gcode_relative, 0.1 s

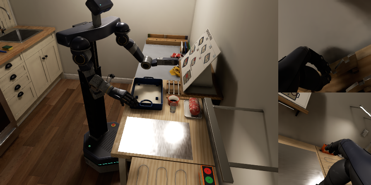R 483 -235 222, 47 21 -85, 87 3 49, 96, tips 15 -12 123, 21 106 124, 4 106 125, -13 107 122, -28 104 102. L 657 445 54, 16 -15 -98, -88 -47 -7, 0, tips 15 -38 124, 24 -53 124, 7 -53 125, -9 -41 58, -21 -41 52. Base. Camera 1055 -974 961, -46 68 -57, 82 57 1

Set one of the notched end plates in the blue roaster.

T2 G91 G1 X-10.5 Y13.4 Z11.2 A0.0 B0.0 C0.0 S0.0
T2 M100 (ring) -0.9 -0.7 -0.5
